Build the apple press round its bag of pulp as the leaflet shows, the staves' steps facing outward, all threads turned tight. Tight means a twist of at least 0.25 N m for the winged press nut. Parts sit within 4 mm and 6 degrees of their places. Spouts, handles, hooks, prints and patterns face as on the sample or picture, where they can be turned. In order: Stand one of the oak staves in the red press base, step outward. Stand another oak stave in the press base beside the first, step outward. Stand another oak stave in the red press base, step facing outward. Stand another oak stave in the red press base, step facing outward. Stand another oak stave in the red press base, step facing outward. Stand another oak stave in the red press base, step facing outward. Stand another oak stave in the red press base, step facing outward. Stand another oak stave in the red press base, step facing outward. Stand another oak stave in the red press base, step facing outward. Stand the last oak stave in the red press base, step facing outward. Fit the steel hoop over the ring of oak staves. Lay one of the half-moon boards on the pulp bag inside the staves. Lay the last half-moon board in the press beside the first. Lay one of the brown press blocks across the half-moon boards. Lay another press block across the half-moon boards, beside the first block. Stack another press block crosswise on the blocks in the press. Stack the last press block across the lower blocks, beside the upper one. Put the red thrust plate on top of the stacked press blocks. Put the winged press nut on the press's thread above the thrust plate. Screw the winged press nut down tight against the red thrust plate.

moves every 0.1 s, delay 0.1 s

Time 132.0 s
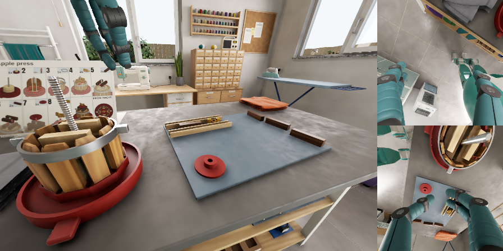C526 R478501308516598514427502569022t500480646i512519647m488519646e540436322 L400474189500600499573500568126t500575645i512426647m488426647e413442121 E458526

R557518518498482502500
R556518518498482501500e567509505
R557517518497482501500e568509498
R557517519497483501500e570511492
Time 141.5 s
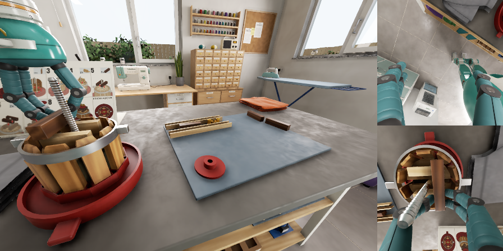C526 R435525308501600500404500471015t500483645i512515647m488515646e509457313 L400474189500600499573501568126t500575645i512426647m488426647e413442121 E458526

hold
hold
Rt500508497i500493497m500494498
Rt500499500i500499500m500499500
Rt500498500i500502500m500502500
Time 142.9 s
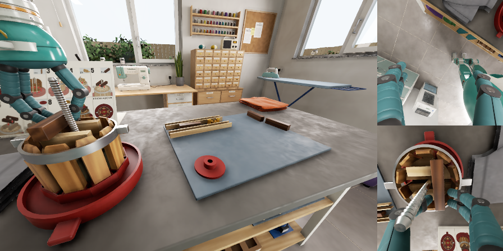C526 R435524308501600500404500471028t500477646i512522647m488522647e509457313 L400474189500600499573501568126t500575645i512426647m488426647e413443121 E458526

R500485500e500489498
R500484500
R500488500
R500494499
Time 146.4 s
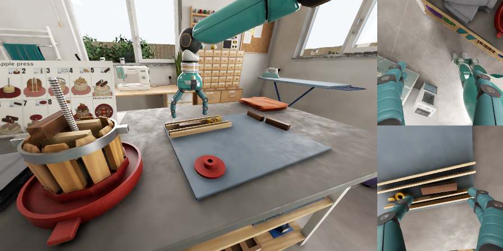C526 R501545366500600500402500480110t500437646i512561647m488568646e563463331 L400474189500600499573501568126t500575645i512426647m488426647e413442121 E458526

Rm500512495
Rm500512495
Rm500512495
Rm500509495
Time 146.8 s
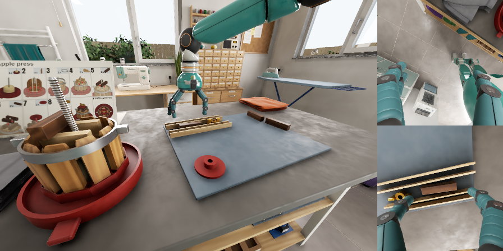C526 R501545366500600500402500480116t500438646i512561647m488582641e563463331 L400474189500600499573501568126t500575645i512426647m488426647e413442121 E458526

Rm500508496
Rm500507496
Rt500501500m500505498
Rt500502500m500504498
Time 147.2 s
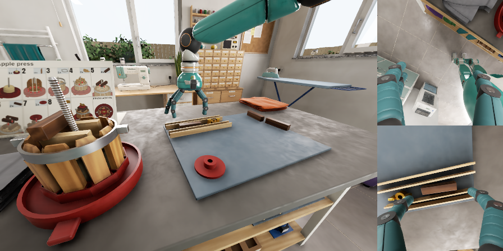C526 R501545366500600500402500480121t500438646i512561647m488591636e563463331 L400474189500600499573501568126t500575645i512426647m488426647e413442121 E458526

R500501500m500504498
R501506501m500504497
R501512502m500504497
R501519502m500504497
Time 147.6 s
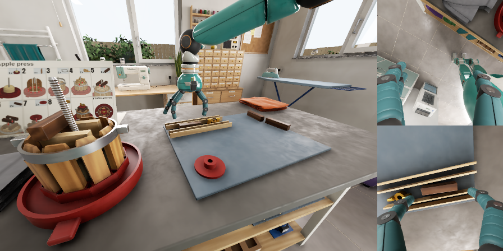C526 R502547366500600500402500480122t500440646i512561647m488596633e563465331 L400474189500600499573501568126t500575645i512426647m488426647e413442121 E458526

R500523501m500502499
R500521500m500502499
R500515500m500502499
R500508500m500503498
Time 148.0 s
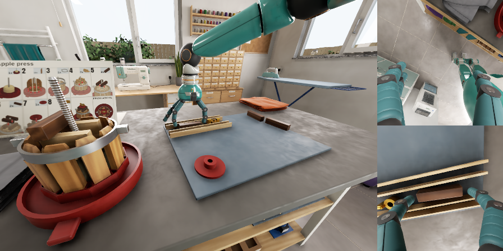C526 R502555366500600500402500480124t500440646i512561647m488600631e562469331 L400474189500600499573501568126t500575645i512426647m488426647e413442121 E458526

Rm500503498
Rm500503498
hold
Rt500502499i500494500
Rt500507501i500489502
Rt500507501i500489501m500501499
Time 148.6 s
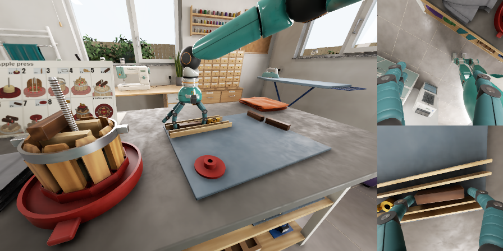C526 R502556366500600500402500480123t500441645i512559647m488604628e561470331 L400474189500600499573501568126t500575645i512426647m488426647e413442121 E458526

Rt500507501i500491501
Rt500505500
Ri500493500m500501499
Rt500504500
Rt500505500
Rt500506500i500493500
Rt500507500
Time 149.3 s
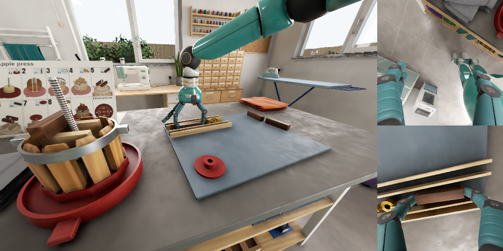C526 R502556366500600500402500480114t500447646i512552647m488604628e561470331 L400474189500600499573501568126t500575645i512426647m488426647e413442121 E458526

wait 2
R500494500
R499486499
R496478496500502500500e501486499
R492474490499504500500e499483499
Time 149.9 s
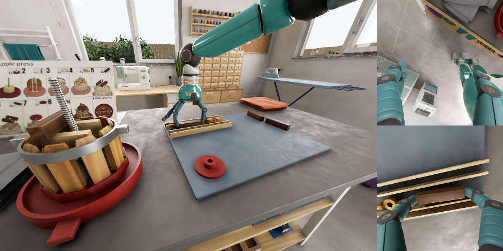C526 R501552366500600500402500480113t500448646i512552647m488604628e562466331 L400474189500600499573501568126t500575645i512426647m488426647e413442121 E458526

R482472479499512500500
R474474469500522499500
R467475463500529500500
R466477461499533500500
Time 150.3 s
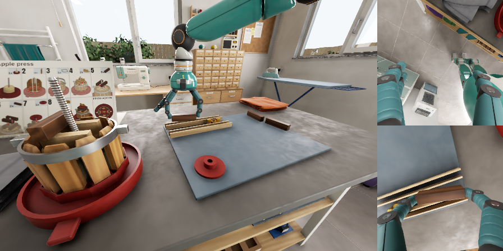C526 R493541356500600500400500503113t500448646i512552647m488604628e559460331 L400474189500600499573501568126t500575645i512426647m488426647e413442121 E458526

R466478460499535500500e478486498
R466478461500535500500e475484496
R466479460500535500500e473486495
R466478461499535500500e472486494
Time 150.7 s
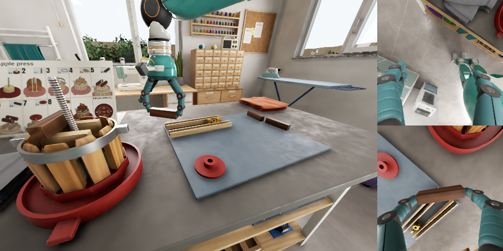C526 R478531339500600500414500551113t500448646i512552647m488604628e548454329 L400474189500600499573501568126t500575645i512426647m488426647e413442121 E458526

R466479460499535500500e470487492
R466478461499535500500e469487490
R466478461500534501500e468485487
R467482461500533500500
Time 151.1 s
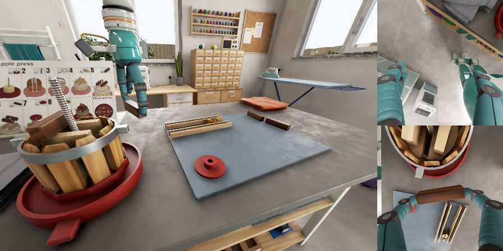C526 R464522322500600500451500587113t500448646i512552647m488604628e535448325 L400474189500600499573501568126t500575645i512426647m488426647e413443121 E458526

R470485465500525500500
R475492471499515500500
R485501482499507500500
R493507492500502501500
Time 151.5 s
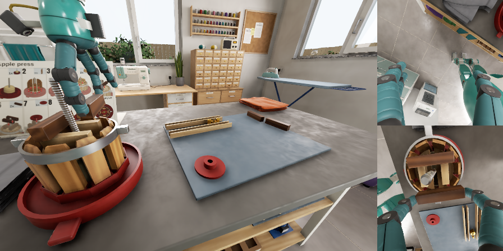C526 R452517308501600499480501598113t500448646i512552647m488604628e523446320 L400474189500600499573501568126t500575645i512426647m488426647e413443121 E458526

R498507498
hold
R500500500500500500500
hold
R500501500
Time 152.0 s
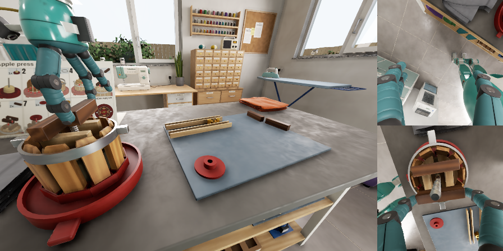C526 R451519307500600500481500598113t500448646i512552647m488604628e523447320 L400474189500600499573501568126t500575645i512426647m488426647e413443121 E458526

R499505500500500499500
R498510499501501498500
R498512499
R499511499
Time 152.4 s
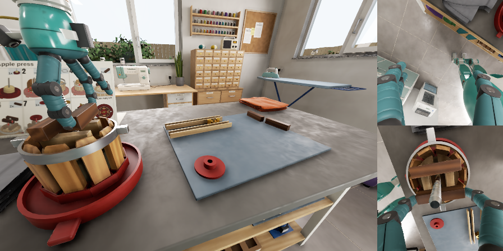C526 R450523306502600501482500598113t500448646i512552647m488604628e521449319 L400474189500600499573501568126t500575645i512426647m488426647e413443121 E458526

R500507500
hold
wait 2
Rt500486498i500508500
Rt500482497i500510499
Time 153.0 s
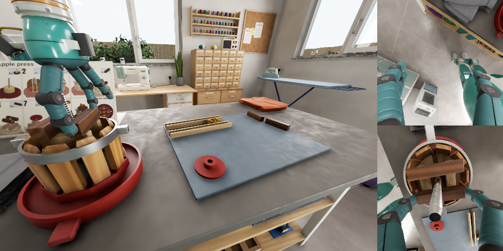C526 R450524306502600501482500598113t500448646i512552647m488604628e521450319 L400474189500600499573501568126t500575645i512426647m488426647e413443121 E458526

Rt500481497i500512498
Rt500494499i500508499
Rt500505501i500502500
Rt500507502i500498501
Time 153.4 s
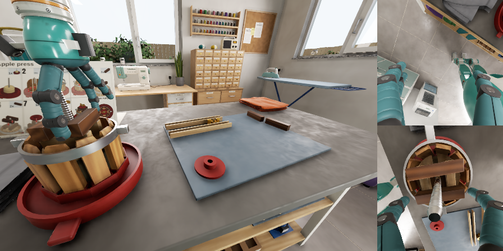C526 R450524306502600501482500598126t500431644i512564646m488604628e521450319 L400474189500600499573501568126t500575645i512426647m488426647e413443121 E458526

Rt500506501i500497500
Rt500504500i500498500
Rt500502500
Rt500502500
Rt500502500
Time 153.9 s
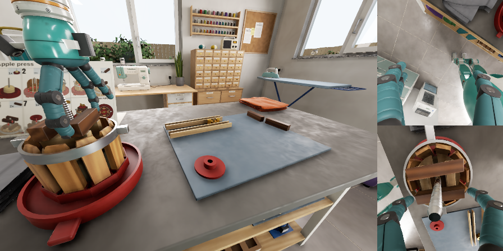C526 R450524306502600501482500598125t500440645i512561647m488604628e521450319 L400474189500600499573501568126t500575645i512426647m488426647e413443121 E458526

hold
R500499500t500502500
R500493500
R500487500
R500484500e501489498
R500485500t500499500
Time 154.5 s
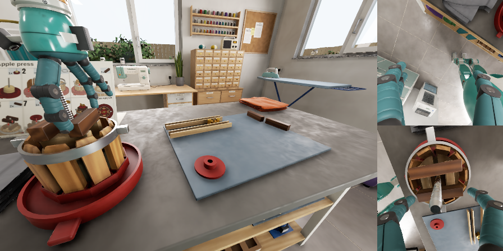C526 R450521306502600501482500598124t500442645i512561647m488604628e521447319 L400474189500600499573501568126t500575645i512426647m488426647e413443121 E458526

R500491500
hold
R500500500t500499500
hold
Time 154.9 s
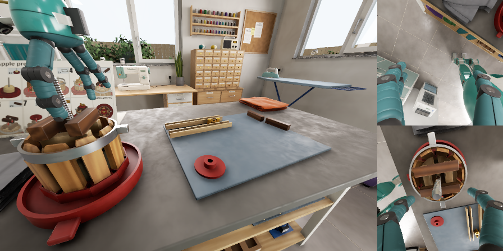C526 R450517306502600501482500598125t500441645i512561647m488604628e521445319 L400474189500600499573501568126t500575645i512426647m488426647e413442121 E458526

R501500500t500497500i500496500m500474516
R505501503t500505501i500488500m500458519
R512502508t500506500
R524504515500502500500t500506500i500488500
R536506522500505500500i500488500m500485501
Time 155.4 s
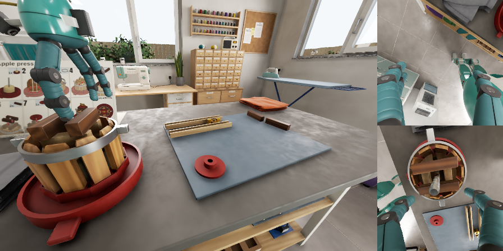C526 R454518309502600501482500598097t500444645i512551647m488566646e527445321 L400474189500600499573500568126t500575645i512426647m488426647e413442121 E458526

R545508528500510500500t500502500i500488500m500487500e544498514
R551508531500514500500t500502500i500488500m500488500e550498512
R553509532500517500500t500505500i500488500m500488500e552500510
R554510532499519500500t500507500i500488500m500488500e552501506
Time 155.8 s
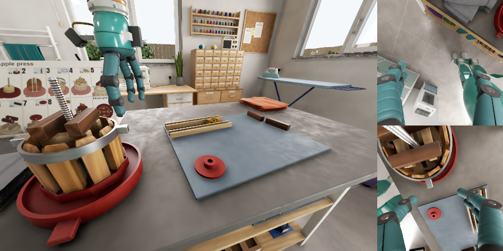C526 R474521321501600501499499600081t500447645i512538647m488552646e548445327 L400474189500600499573500568126t500575645i512426647m488426647e413443121 E458526

R554510533499519500500t500509500i500488500m500488500
R553507533500519500500t500510500i500495500m500488500
R553510532500520499500t500510500i500495500m500488500
R552509532500520500500t500510500i500496500m500488500
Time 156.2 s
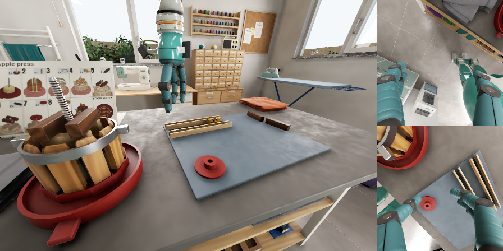C526 R497525335501600499527500596059t500457645i512527647m488539647e570447327 L400474189500600499573500568126t500575645i512426647m488426647e413443121 E458526

R553509533500519500500t500512500m500488500
R554509533501519500500t500512500m500490500e538501489
R553509532501519500500t500511500m500495500
R553509532500520500500t500505500m500496500
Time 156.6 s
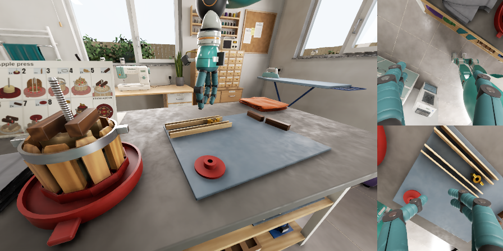C526 R520529349501600500554500584037t500470646i512523647m488526647e587448322 L400474189500600499573500568126t500575645i512426647m488426647e413442121 E458526

R554509532500520500500t500501500m500499500
R553509533500519500500t500504499i500496499m500495499
R553509533500519500500t500502500i500501500m500499500
R553509532501519499500t500505499i500497499m500497499
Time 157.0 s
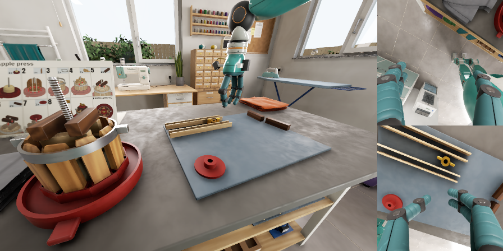C526 R543533363500600499576501565030t500475645i512521646m488523646e597450318 L400474189500600499573501568126t500575645i512426647m488426647e413442121 E458526

R553509532501519499500t500501500i500502500m500501500
R552509532501519500500
R553509532500518500500t500499501e500503501
R552510531500515500500
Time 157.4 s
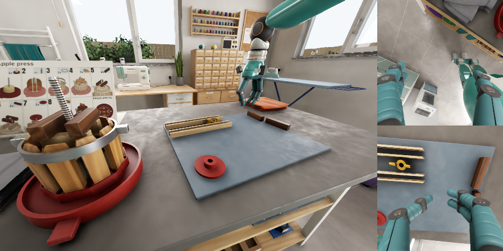C526 R565537377500600500591500541028t500477645i512522646m488522646e600452317 L400474189500600499573500568126t500575645i512426647m488426647e413442121 E458526

R546512529501510500500
R538516523501506500500
R523515514
R510513506
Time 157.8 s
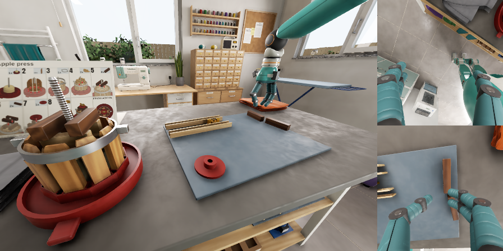C526 R584542388500600500596500528030t500476646i512523646m488523646e597457320 L400474189500600499573501568126t500575645i512426647m488426647e413442121 E458526

R502508502
R500503500500500499500
hold
hold
